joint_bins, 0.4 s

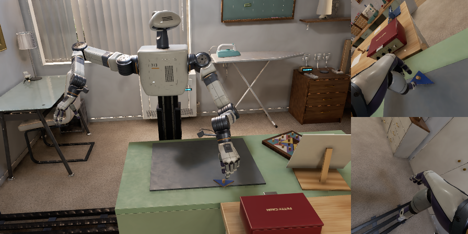R joints 67 119 -84 135 -130 55 -106, 320 -520 1021, 0 0 -100, 77 -64 0, 96, tips 15 -12 123, 21 106 124, 4 106 125, -13 107 122, -28 104 102. L joints 37 25 -21 81 15 -77 31, 674 303 911, -1 0 -100, -96 -28 1, 13, tips 15 -27 125, 15 -66 126, 7 -44 74, -10 -40 66, -21 -39 59. Torso joints 757. Base. Camera 1745 164 1684, -91 -6 -42, -4 100 -4

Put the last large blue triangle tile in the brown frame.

128 128 128 127 128 128 128 255 128 128 128 128 128 128 128 128 128 128 128 128 128 128 128 129 125 127 125 125 128 131 34 128 128 128 128 128 128 128 128 128 128 128 128 128 128 128 128 128 128 128
